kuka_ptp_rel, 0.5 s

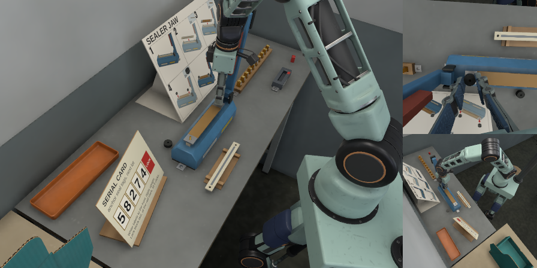R joints 30 38 -34 105 28 45 109, 301 -400 118, -1 -1 -100, 11 99 -1, 25. Torso joints 385. Base. Camera 359 462 841, -1 -69 -72, -99 -7 8

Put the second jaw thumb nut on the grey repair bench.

PTP_REL {A1 9.29, A2 -2.71, A3 12.60, A4 0.13, A5 -11.38, A6 -2.76, A7 -46.65}
GRIP(15.0)
